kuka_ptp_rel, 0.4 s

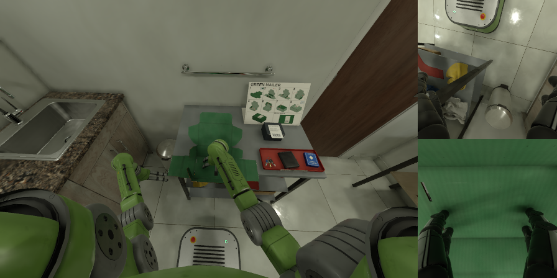R joints -25 -16 64 45 25 -99 -34, 502 -19 819, 21 0 -98, 0 100 0, 126, tips 18 -75 146, 18 75 146, -18 74 147, -18 -74 147. L joints 36 -10 45 52 52 -119 -74, 400 363 750, -2 -27 -96, -20 94 -26, 126, tips 19 101 127, 18 -100 130, -18 -98 133, -18 102 129. Torso joints 744. Base. Camera 105 6 1584, 61 3 -79, 5 -100 0

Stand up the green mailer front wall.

R: PTP_REL {A1 -0.04, A2 0.38, A3 -0.62, A4 -0.26, A5 -0.31, A6 0.65, A7 -0.19}
R: GRIP(118.6)
R: SET_thumb({thumb_x 0.7, thumb_y 1.7, thumb_z 1.0})
R: SET_index({index_x 0.0, index_y -1.2, index_z 0.2})
L: PTP_REL {A1 -2.77, A2 -5.56, A3 5.71, A4 6.50, A5 6.51, A6 -9.83, A7 9.99}
SET_torso({t1 3.5})
